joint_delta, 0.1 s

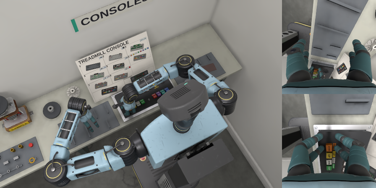R joints 71 1 -96 91 71 -76 91, 347 122 56, 0 14 -99, 100 1 0, 29, tips 19 -22 131, 19 23 131, -19 21 131, -19 -21 130. L joints 69 87 -79 125 -97 83 55, 367 344 130, 0 0 -100, 96 28 0, 112, tips 19 66 131, 19 -66 131, -19 -66 131, -19 66 131. Torso joints 677. Base. Camera -118 263 1435, 34 -17 -92, -45 -89 0

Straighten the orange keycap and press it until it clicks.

R505501505504504494501501t500500500i500500500m500500500r500499500 Lt500500500i500500500m500500500r500499501 B500500500
